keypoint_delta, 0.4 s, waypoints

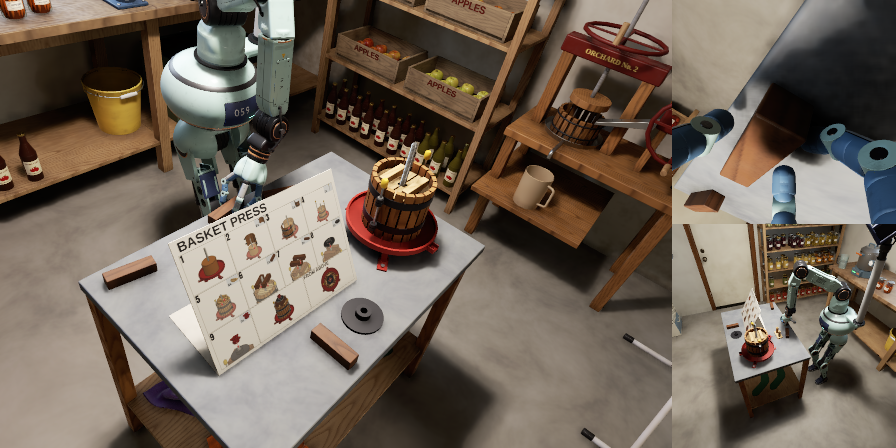R -152 868 1000, -29 88 -37, 83 4 -55, 44, tips 0 -48 147, 18 11 146, -18 10 146. Base. Camera 1634, 10 66 74, 99 -15 0

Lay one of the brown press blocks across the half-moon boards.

R500501501507500494493499504t500505500i496498500m504498500
